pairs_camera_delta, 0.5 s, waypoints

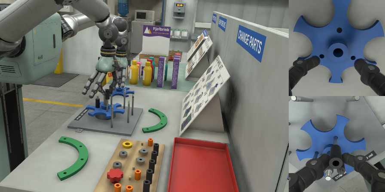R -153 -21 1089, -7 94 33, -71 18 -68, 13, tips 0 -18 145, 23 92 138, 0 14 147, -23 93 137. L -135 -76 1478, -6 94 33, 0 -33 94, 48, tips 0 34 145, 23 -102 129, 0 -32 147, -23 -102 129. Base. Camera 495, 6 -94 -34

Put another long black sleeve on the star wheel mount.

R: position x=-1 y=+9 z=+3 rotation rx=-0.1 ry=+0.0 rz=+0.0 grip=-13 thumb thumb_x=+0 thumb_y=+4 thumb_z=-1 index index_x=+0 index_y=+2 index_z=-1 middle middle_x=+0 middle_y=-5 middle_z=-2 ring ring_x=+0 ring_y=-6 ring_z=+3 | L: position x=+0 y=+0 z=+0 grip=-1 thumb thumb_x=+0 thumb_y=-1 thumb_z=+1 index index_x=+0 index_y=+0 index_z=+0 middle middle_x=+0 middle_y=+0 middle_z=+0 ring ring_x=+0 ring_y=+0 ring_z=+0 | base forward=+0 left=+0 turn_left=+0.0
